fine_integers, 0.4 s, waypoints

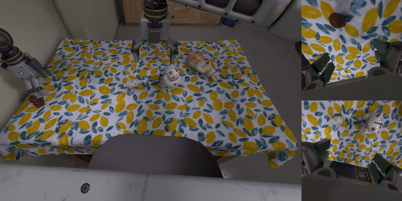R 507 18 249, 0 0 -100, 0 -100 0, 112. L 483 503 96, 2 -13 -99, 95 32 -2, 112. Camera 98 7 575, 57 3 -82, 6 -100 0
50711,1848,24888,31395,-6,-47,11190,48320,50309,9595,17730,24754,-1416,11200

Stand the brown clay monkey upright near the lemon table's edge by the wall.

50727,1848,24940,31393,-12,-42,11189,44124,57663,10090,13377,28381,3,11200
